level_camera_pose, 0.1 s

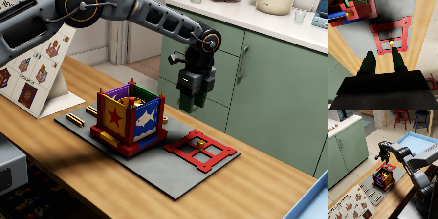R 125 500 969, -2 100 1, 66 0 75, 42. Base. Camera 661, 5 47 88, 100 -10 0
R531625492498600501566500575042 B500500500

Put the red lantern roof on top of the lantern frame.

R539635493499600501566500575042
